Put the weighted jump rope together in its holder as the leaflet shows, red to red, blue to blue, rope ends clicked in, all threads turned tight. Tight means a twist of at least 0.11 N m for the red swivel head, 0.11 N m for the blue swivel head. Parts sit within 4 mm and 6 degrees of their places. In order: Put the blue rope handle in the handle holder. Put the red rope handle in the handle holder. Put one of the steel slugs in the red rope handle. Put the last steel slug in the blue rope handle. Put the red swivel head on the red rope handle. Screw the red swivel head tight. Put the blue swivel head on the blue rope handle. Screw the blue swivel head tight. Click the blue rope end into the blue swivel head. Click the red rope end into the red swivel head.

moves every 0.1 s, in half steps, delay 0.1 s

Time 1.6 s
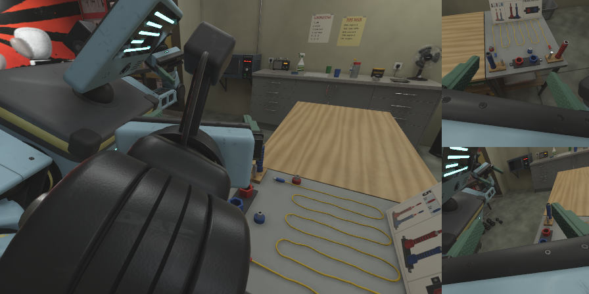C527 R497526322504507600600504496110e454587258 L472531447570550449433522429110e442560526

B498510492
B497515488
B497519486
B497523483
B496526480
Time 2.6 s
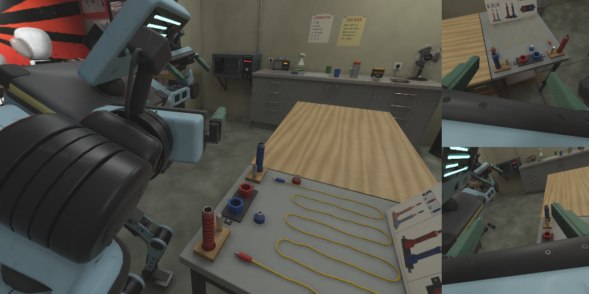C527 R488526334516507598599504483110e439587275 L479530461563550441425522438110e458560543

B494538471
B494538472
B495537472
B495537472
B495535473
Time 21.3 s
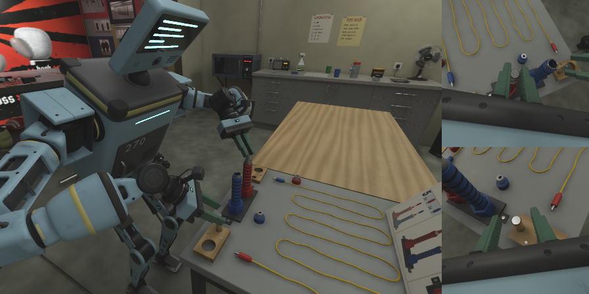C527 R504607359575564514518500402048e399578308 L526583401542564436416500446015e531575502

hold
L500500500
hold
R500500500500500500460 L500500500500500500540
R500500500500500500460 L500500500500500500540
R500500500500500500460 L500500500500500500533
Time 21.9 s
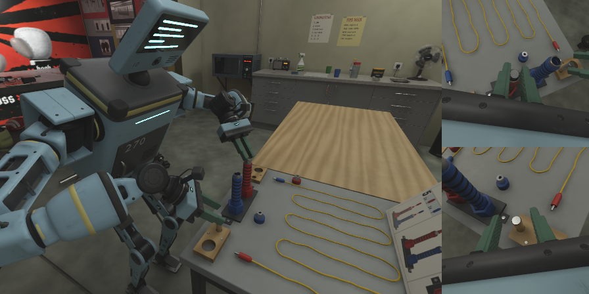C527 R504607359575564514518500402040e399578308 L526586401542564436416500446023e531576503

hold
hold
hold
R500496500 L500496500
R500472500 L505480503499494504500
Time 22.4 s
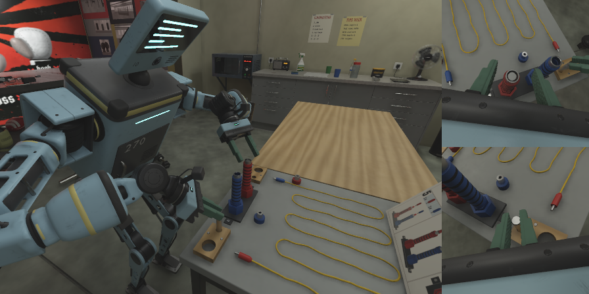C527 R504607359575564514518500402015e399578308 L526586401542564436416500446056e531576503

R503444503e513472496 L512466505500488506500
R512422513500504500500e535466497 L522476510499480511500
R525412526500506500500e560468504 L532498515501470516500
R535410537498508501500e579468511 L539508517502466518500
R538412542500510500500e588464519 L538510515502466518500
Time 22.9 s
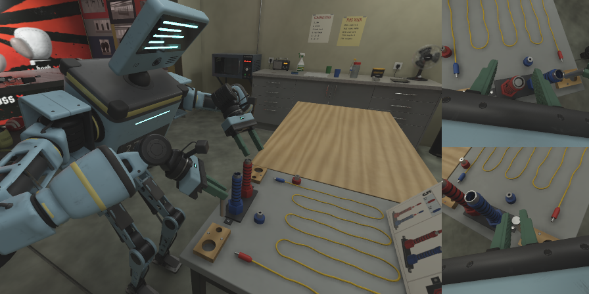C527 R508589363576565512515500401015e406572308 L532581404546569444427492432056e532574501

R539414544500510500500 L536510516500466519500
R538418542499510498500 L534510516500466519500
R533428538499508498500 L534510516502466518500
R527444531500506500500 L534510516502466518500
R519474521500504500500 L532508515502466518500
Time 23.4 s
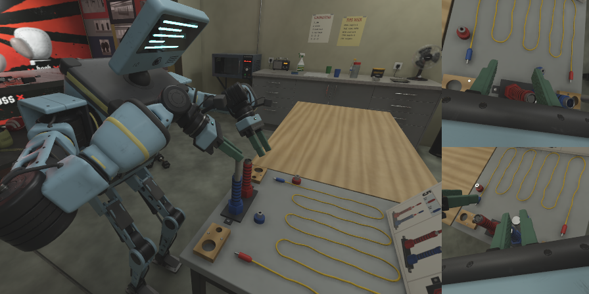C527 R517568374576564505507500400015e429561315 L542584408548578459455482413056e531574498

R512502511 L532510515502466518500
R505510503 L532510515502466518500
R501504502 L533512517499466517500
L533512517499466517500e503480497
R498500501500502500500 L533516517502466518500e504476499
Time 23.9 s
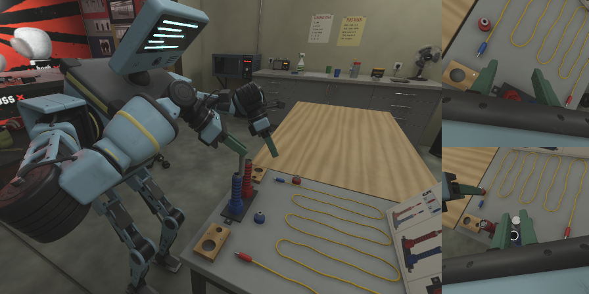C527 R520567376576564504505500400015e434560317 L551587412544586474488477403056e531574495

L534516515502468518500e502482493
L531520513502468518500e501482497
L532522515502466518500e501486496
L533524517500466519500e500498492
L530526516500466519500
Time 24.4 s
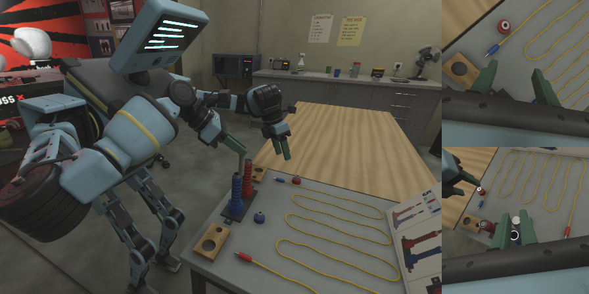C527 R519567376576565503504500400015e434560317 L560592416533594488523479405056e532568494

L530526516501466516500
R500498500 L529524514501468516500
L529524514502468518500
L529524514502466518500
L529524514502466518500
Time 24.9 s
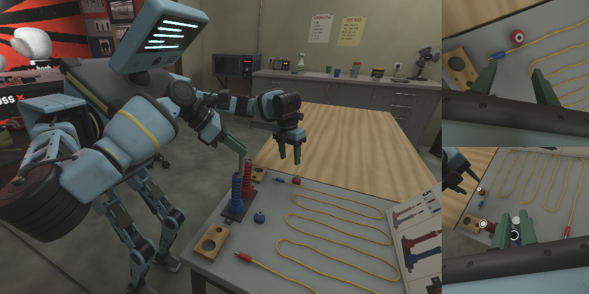C527 R519567376576565503504500400015e434560317 L568599420518598496555487417056e531570490

L529522512501466516500
L527522513501468516500
L524526511500472515500
L519530509500478513500
L512532505500486506500
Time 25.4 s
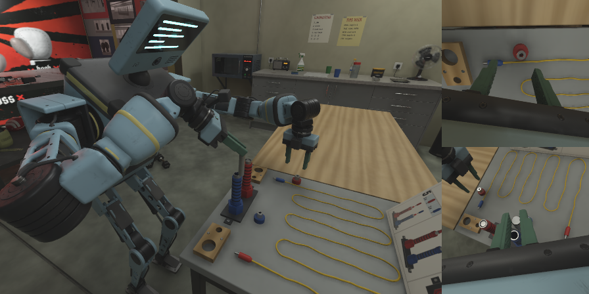C527 R519567376576565503504500400015e434560317 L575606423502600500577498437056e530570484

L505528503501494502500
R500500500 L501518502
hold
hold
hold
R494502514 L510518497
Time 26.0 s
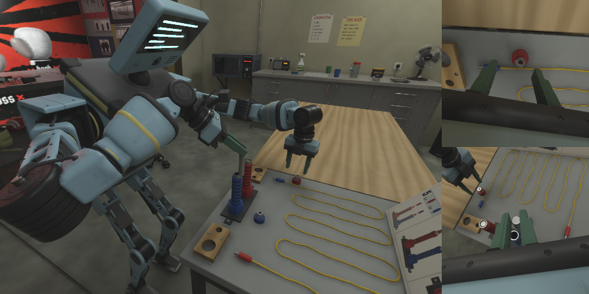C527 R519567376576565503504500400015e434560317 L576611424500600500580500440056e530572483

R489504526 L515536495
R491506526 L510546497
R493508517 L504546501
R494514508 L501538502
R499520503e497506499 L500526500
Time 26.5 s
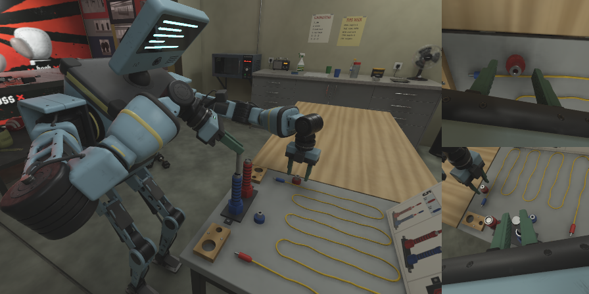C527 R518569381576564503504500400015e436560319 L579620423500600500580500440056e529575480

R500530500e495512497 L499512498
R500542500e492522496
R498554501e490530495 L500500500
R498558501
R498548501
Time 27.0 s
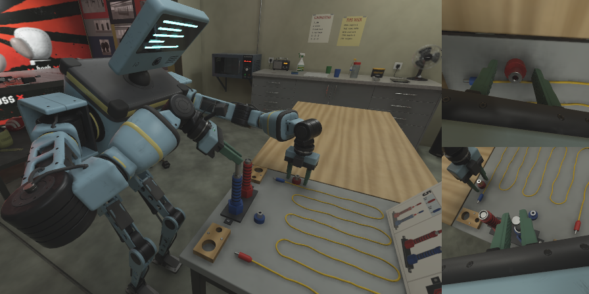C527 R517578381576564503504500400015e435565318 L579623423500600500580500440056e528577480

R500530500
R500516500
hold
hold
hold
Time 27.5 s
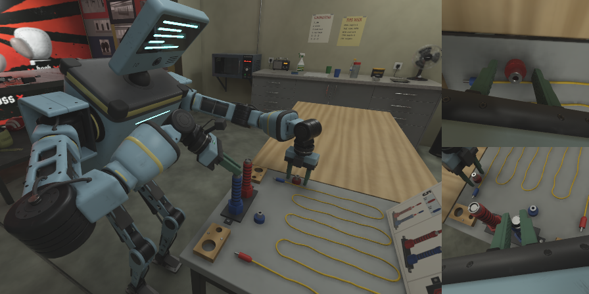C527 R517586381576565503504500400015e434570318 L579623423500600500580500440056e528577481

R500498500500500500518 L500500500500500500471
hold
hold
hold
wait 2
R496488495 L497484497
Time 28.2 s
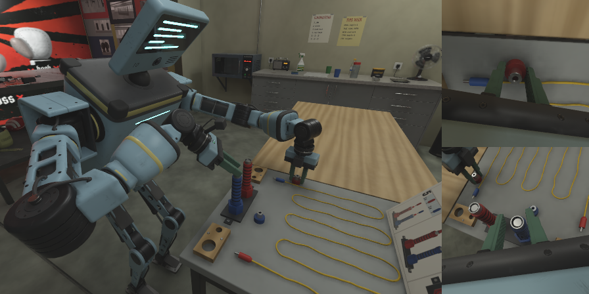C527 R517586381576565503504500400033e434570318 L579623423500600500580500440032e528577481

R491466484500504500500 L490458495500498500500
R477454461500510500500 L471436488500494500500e505476511
R460460431500518500500 L443428478500490500500e506480513
R447470412500522500500 L426428471500488500500e505478511
R444474407500524500500 L421428468500486500500e507462508
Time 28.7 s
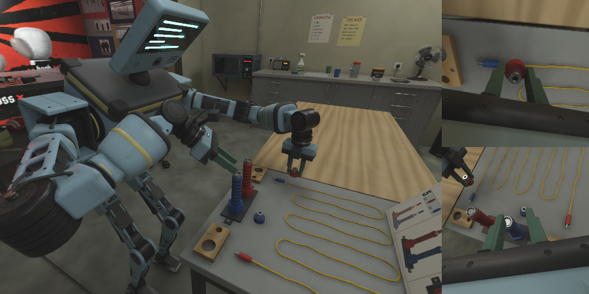C527 R512578373576564497497500400033e428565314 L572612421501600500583500444032e529573482

R444474407500524500500 L421428468500486500500e507444502
R444474408500524500500 L419430469501486502500e504432499
R448476416500522500500 L419430469499486503500e501426496
R456480426498520501500 L419428469498486501500e496422489
R466484444498516501500 L421428468500486500500e490414487
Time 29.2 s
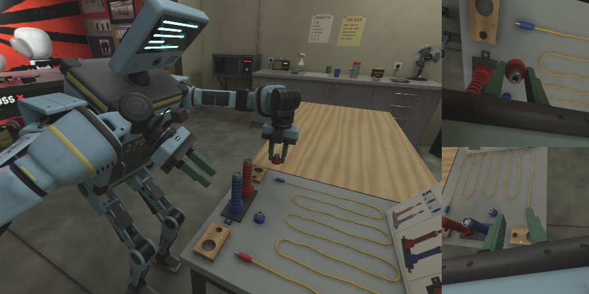C527 R497571348575564481475500403033e405561307 L550593412500600500589500454032e531558483

R477490461501510502500 L421430468500486500500e481408481
R487494477501506502500 L426436471498486501500e481424479
L435444474501488502500e480448477
R499498498 L452466481501492502500
R502502499500500500500 L471498488500496500500
